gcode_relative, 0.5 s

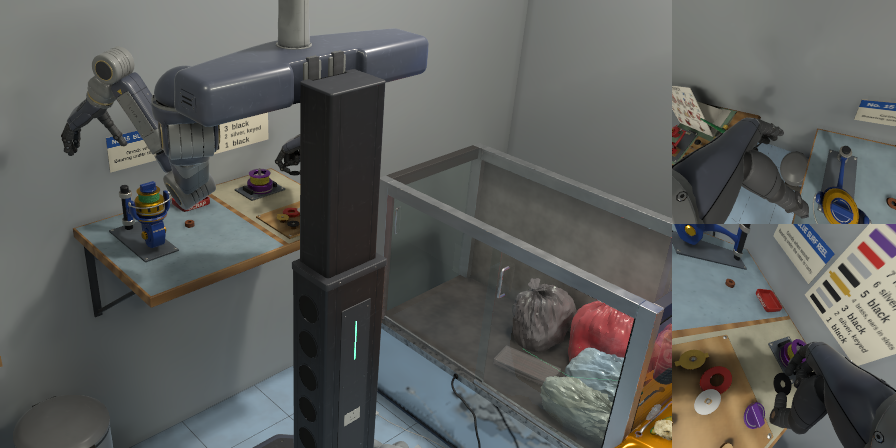R 463 -337 81, -1 0 -100, 85 53 -1, 16, tips 17 25 106, 17 68 108, 6 44 67, -10 41 60, -21 40 54. L 500 214 301, 8 -28 -96, -72 -68 14, 96, tips 15 12 123, 21 -106 124, 4 -106 125, -13 -107 122, -28 -104 102. Base. Camera -1107 882 987, 66 -58 -47, -65 -76 2

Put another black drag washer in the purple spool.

T1 G91 G1 X98.3 Y27.6 Z-2.7 A0.0 B0.0 C0.0 S12.5
